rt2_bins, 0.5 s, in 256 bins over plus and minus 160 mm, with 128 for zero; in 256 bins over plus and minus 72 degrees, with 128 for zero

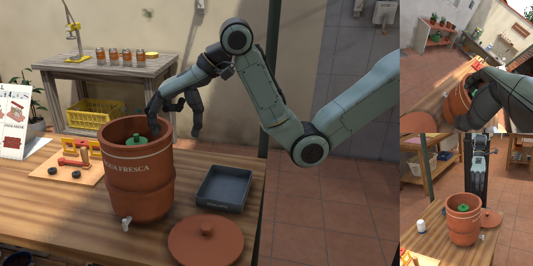R 717 42 326, 8 1 -100, 99 -10 8, 76, tips 19 9 149, 30 103 150, 8 103 150, -14 49 79. Camera 666 775 681, -1 -89 -45, -100 2 -1

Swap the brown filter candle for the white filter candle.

0 197 74 142 127 135 128 87 128 128 128 128 128 128 128 128 128 128 128 128
